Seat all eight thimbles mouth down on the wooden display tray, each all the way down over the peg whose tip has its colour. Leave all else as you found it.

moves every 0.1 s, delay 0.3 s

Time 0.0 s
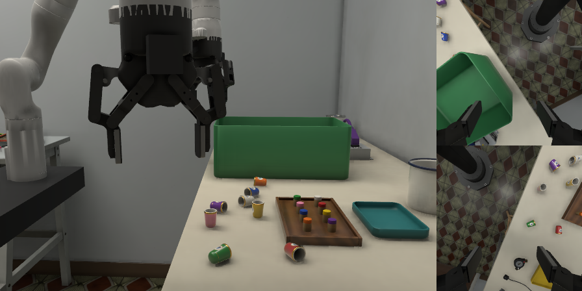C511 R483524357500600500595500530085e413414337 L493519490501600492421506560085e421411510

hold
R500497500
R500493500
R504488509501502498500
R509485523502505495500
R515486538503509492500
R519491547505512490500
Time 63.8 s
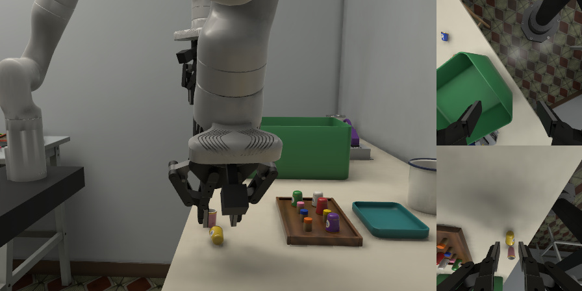C511 R500547374495590544401500489031e437435345 L493519490501600492420506560085e421411510

R499509500
R500508500500500500482
R500504500
R500502500
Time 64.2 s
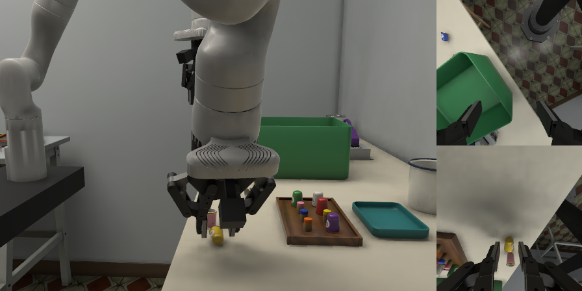C511 R499552374495590544401500489031e438436345 L493519490501600492420506560085e421411510

hold
hold
hold
hold
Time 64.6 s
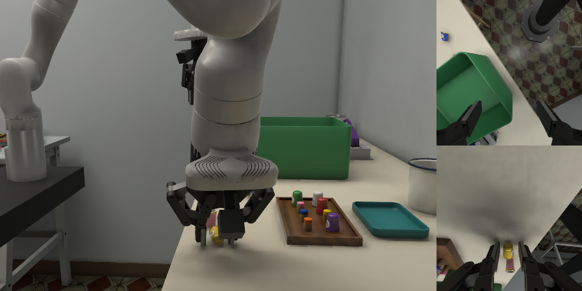C511 R499554374495590544401500489031e439437345 L493519490501600492420506560085e421411510

hold
R500500500500500500493
hold
hold
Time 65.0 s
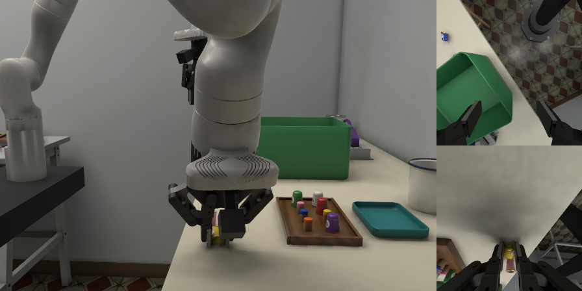C511 R499554374495590544401500489017e439437345 L493519490501600492420506560085e421411510

R500496500
R501489500500499499500
R505477502499496493500
R510471504498493487500
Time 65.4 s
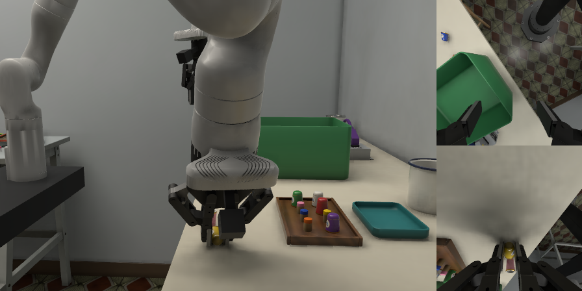C511 R499553374495590544401500489017e439437345 L493519490501600492420506560085e421411510

R514478506496490482500
R516491507494488479500
R516498508493487478500
R516498507492488478500
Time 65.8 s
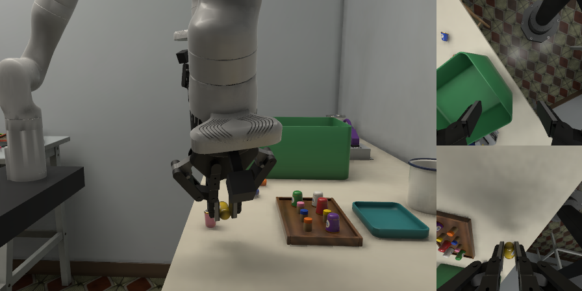C511 R504543376509591540405520476017e431428346 L493519490501600492420506560085e421411510

R516499506492489479500
R515500506491489480500
R516500506490490480500
R515500507489490481500
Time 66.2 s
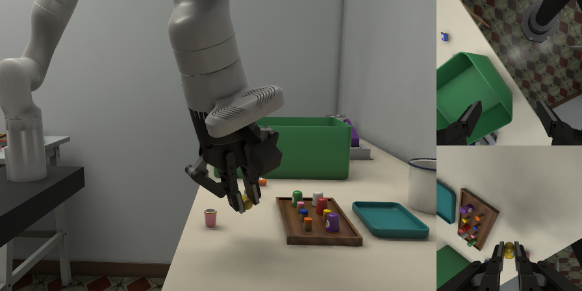C511 R510543379529589534420542457017e425423347 L493519490501600492420506560085e421411510

R515501506488490482500
R515501506487491483500
R515501506486491483500
R515501508485491482500
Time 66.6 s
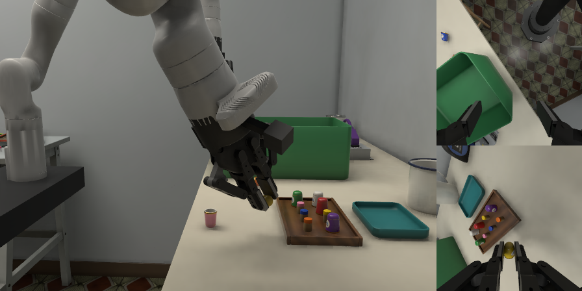C511 R517542382549583526443553438017e423421348 L493519490501600492420506560085e421411510

R516502507483491482500
R518503507481492482500e507510542
R520502507479492482500e506514557
R521502510476492481500
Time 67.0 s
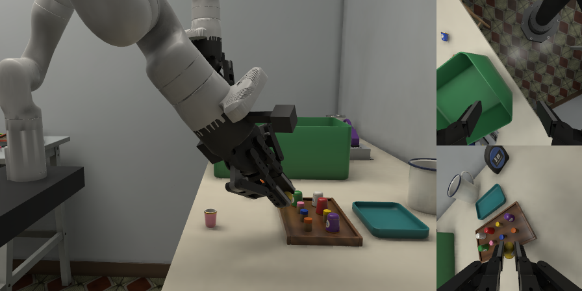C511 R524543385567573517467549419017e425423354 L493519490501600492420506560085e421411510

R521502510473493480500
R519502509475495483500
R516501506479497486500
R512500504485499490500
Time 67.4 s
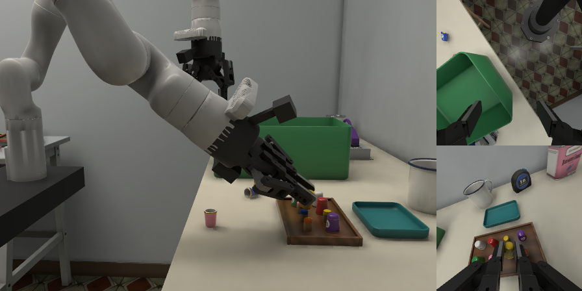C511 R533543388583555504489523403017e428431381 L493519490501600492420505560085e421411510

R506501503492500494500
R503500501496500497500
hold
hold
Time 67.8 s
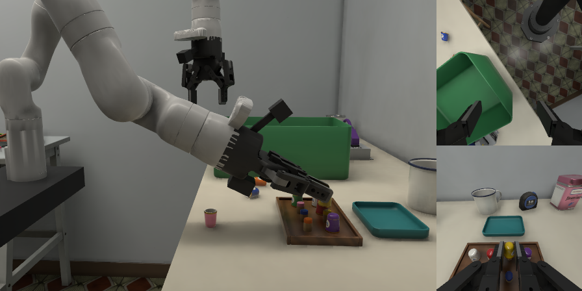C511 R539543391591542496494501400017e427441398 L493519490501600492420505560085e421411510

R500501501
hold
hold
hold
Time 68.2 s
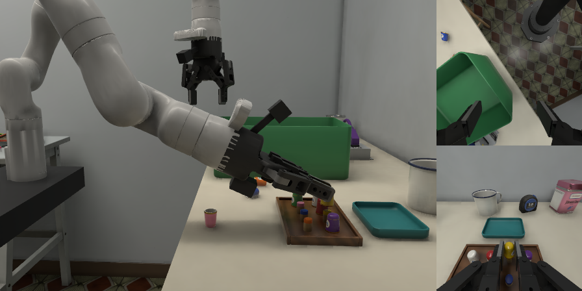C511 R539543391591541495495500400017e427442400 L493519490501600492420506560085e421411510

R500502499500500499500
R500503499500500497500
R499505499
R500505501
R500506500
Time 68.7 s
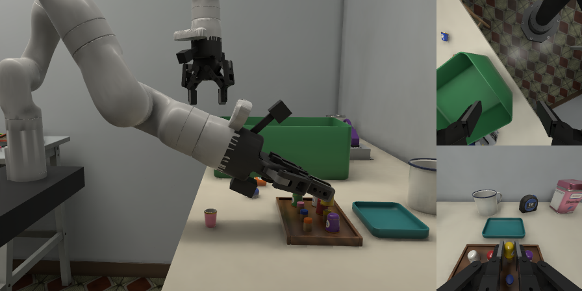C511 R539544390592539495494500400017e428444400 L493519490501600492420506560085e421411510

R500506500
R500505500
R500505500
R500506500
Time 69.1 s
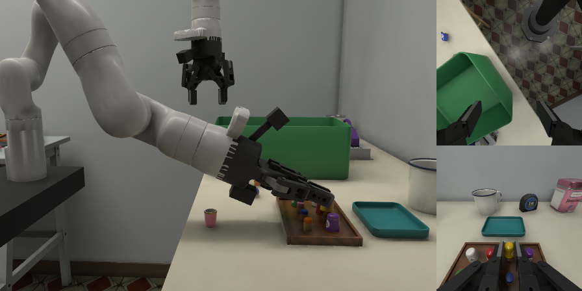C511 R539546391592538495494500400017e429446401 L493519490501600492420506560085e421411510

R500506500
R500506500500500500510
R500504500500500500508
R500502500
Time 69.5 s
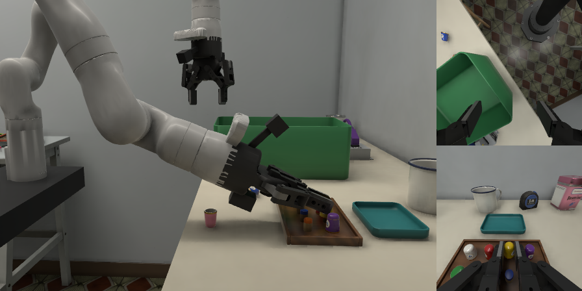C511 R539549391592538495495500400017e431448401 L493519490501600492420506560085e421411510

hold
hold
hold
hold
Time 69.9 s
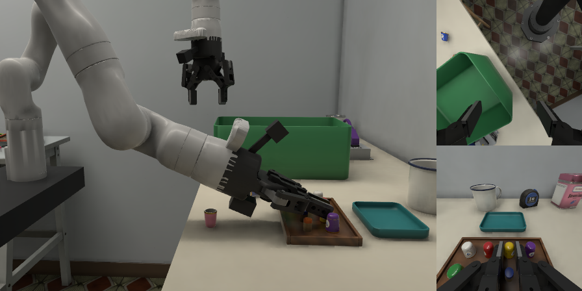C511 R539550391592538495494500400025e431449402 L493519490501600492420506560085e421411510

hold
R500495500
R500490501
R495483508498496505500
R490482516496493511500
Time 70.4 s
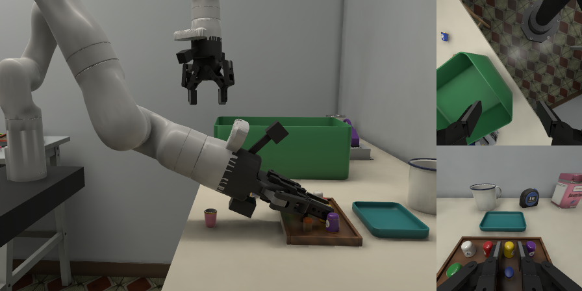C511 R539549390592538495494500400025e431448402 L493519490501600492420506560085e421411510

R487485521495491513500e481465482
R484496524494488516506e487470476
R485498523494488516500e491476475
R486496524495488514500e492481479
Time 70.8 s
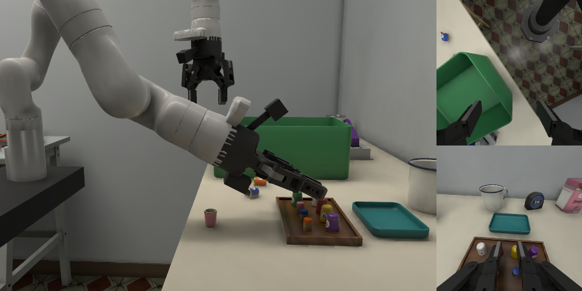C511 R534543398585553502507493400025e424436397 L493519490501600492420506560085e421411510

R485499525496487514500e494486484
R486500523496487514500
R487499521497487514500
R485501524497485514500
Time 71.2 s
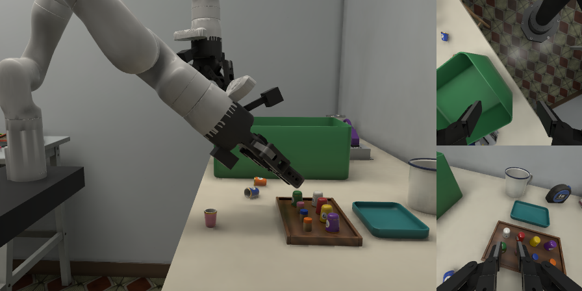C511 R527543409570570512528489405031e420428389 L493519490501600492420506560085e421411510

R485503524498485514500
R485505525498485514500e516506478
R486506523498485513500e520510481
R489506518500488511500e517511487
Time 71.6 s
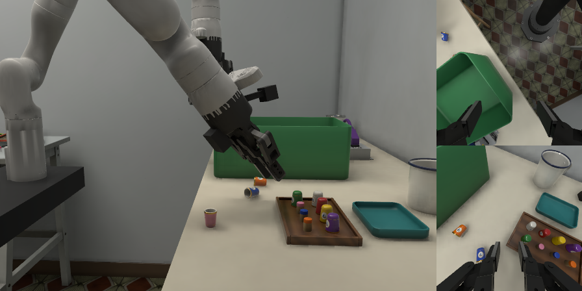C511 R520543420550584522550493414031e422426382 L493519490501600492420506560085e420411510

R493504512501492507500
R497503506501495504500
R499502503
hold
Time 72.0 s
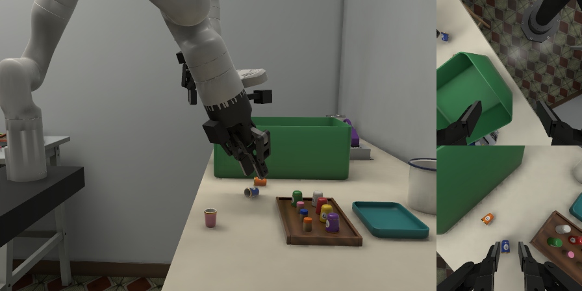C511 R516545427535590528564499423031e428430377 L493519490501600492421506560085e420411510

hold
R501501499
hold
hold
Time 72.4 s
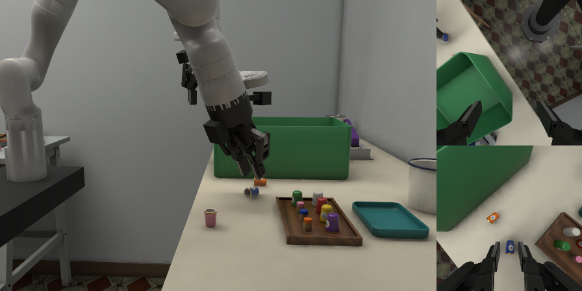C511 R516545427534590528565500424031e429431376 L493519490501600492420506560085e421411510

hold
R500505500
R500511499499501500500
R499516499
R500515500
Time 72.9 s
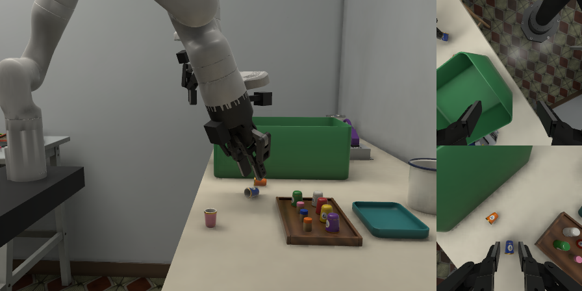C511 R516546427534590529565500424031e430431376 L493519490501600492420506560085e421411510

R500511501
R500509500500500500485
R500505500
hold
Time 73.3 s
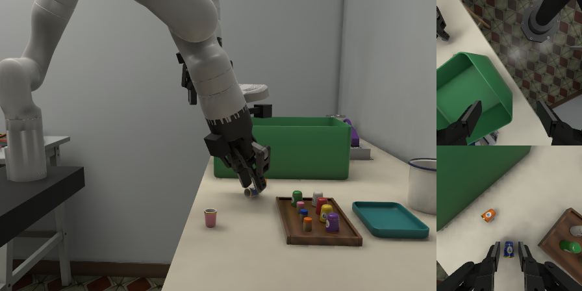C511 R516552427534590527564499423031e432434377 L493519490501600492420506560085e421411510

R500500500
hold
hold
R500500500500500500495
